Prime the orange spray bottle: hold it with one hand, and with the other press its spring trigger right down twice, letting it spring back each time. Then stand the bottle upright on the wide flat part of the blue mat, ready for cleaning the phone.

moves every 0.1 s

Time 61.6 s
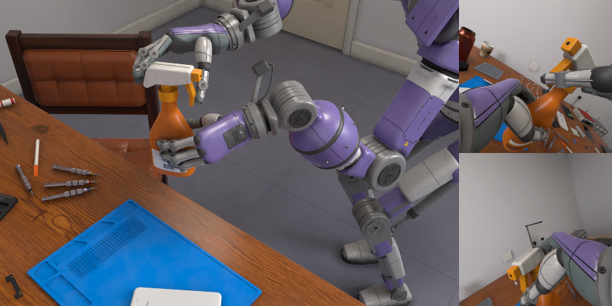C540 R477611428468551420407467516091t513495625i522603625m504599626r487600622e535600535 L475638427415534539542500591045t514486624i520426625m503427625r487428622e579674449

Rt501492498i499503499m500507500r500507500
Rt502494498i499503499
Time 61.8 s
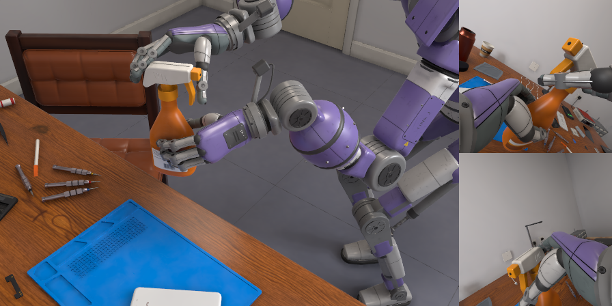C540 R477611428468551420407466516096t513489623i521604625m503607626r487605622e535600535 L475638427415534539542500591045t514486624i520426625m503427625r487428622e579674449

Rt502498500
hold
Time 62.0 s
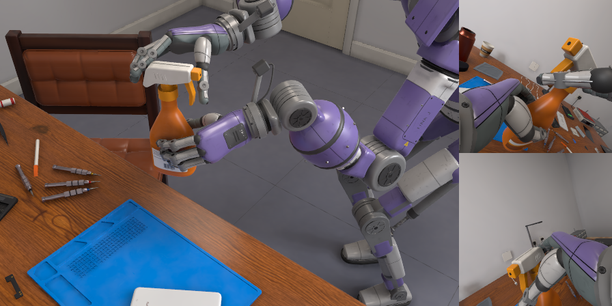C540 R477611428468551420407466516096t515487623i521606624m503607626r487607622e535600535 L475638427415534539542500591045t514486624i520426625m503427625r487428622e579674449

Rt500509502i500495501m501494500r500495500
Rt500512501i500489501m501489499r500489500
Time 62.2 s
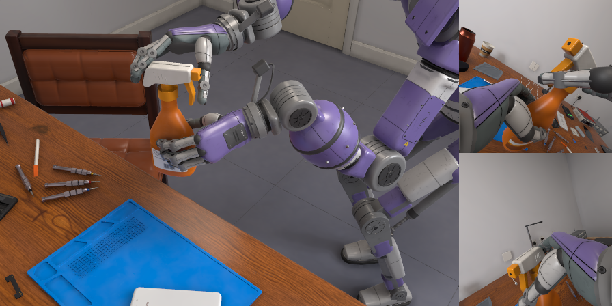C540 R477611428468551420407466516095t515492624i521602625m504603626r487603622e535600535 L475638427415534539542500591045t514486624i520426625m503427625r487428622e579674449

Rt500515501i500488501m500489500r500489500
Rt500509500i500488500m500488500r500489500
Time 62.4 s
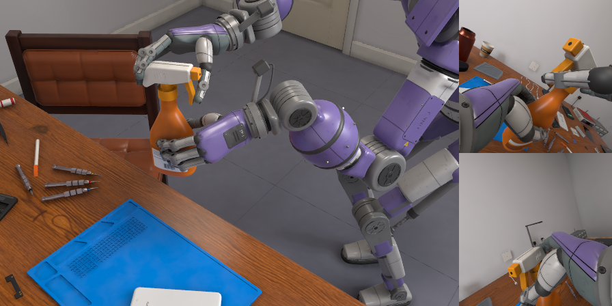C540 R477611428468551420407466516085t515497624i521597625m504596625r487596622e535600535 L475638427415534539542500591045t514486624i520426625m503427625r487428622e579674449

Rt500498500i500502500r500489500
Rt500514501i500492501m500497500r500497500
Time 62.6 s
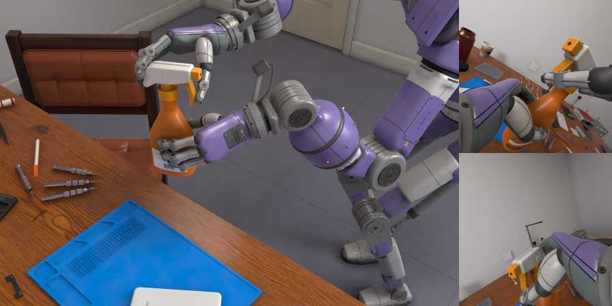C540 R477611428468551420407466516086t515495624i521597625m504594625r487589622e535600535 L475638427415534539542500591045t514486624i520426625m503427625r487428622e579674449

Rt501529501i500485502m500495500
Rt502541498i500479501m500492500
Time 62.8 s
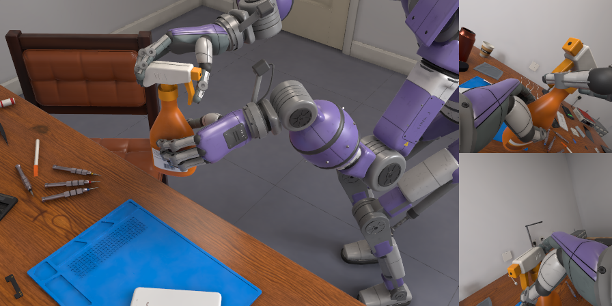C540 R477611428468551420407466516079t514501625i521596625m504595625r487590622e535600535 L475638427414534539542501591045t514486624i520426625m503427625r487428622e579674449

Rt502537498m500491500
Ri499477500m500488499r500499500
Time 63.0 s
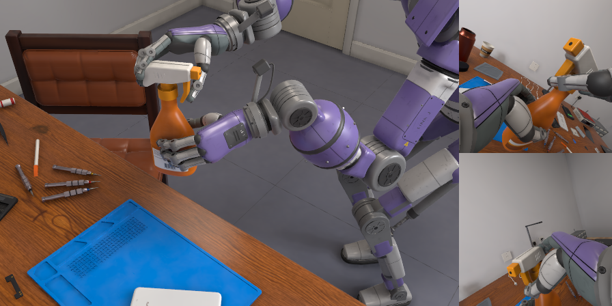C540 R476611428467551420407466516071t512509625i522595625m504594625r487591622e535600535 L476638427414534539541500591045t514486624i520426625m503427625r487428621e579674449

Rt507527497i499475500m500486499r500498500
Rt507527496
Rt508527496i498476500
